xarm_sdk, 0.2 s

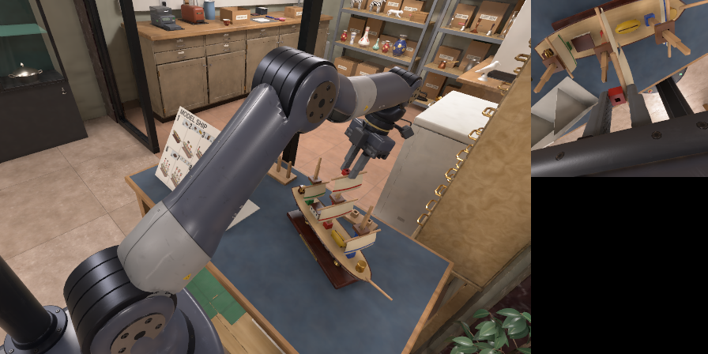R 623 -22 1090, -23 13 -97, -37 -93 -3, 23. Base. Camera 39 -252 1506, 59 52 -62, 70 -71 8
arm.set_servo_cartesian([622.7, -22.1, 1089.7, -178.2, 15.1, -21.5])
arm.set_gripper_position(177)
base.move(0.0, 0.0, 0.0)

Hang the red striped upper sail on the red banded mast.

arm.set_servo_cartesian([633.0, -15.8, 1084.8, -178.4, 13.8, -21.3])
arm.set_gripper_position(5)
base.move(0.0, 0.1, 0.0)
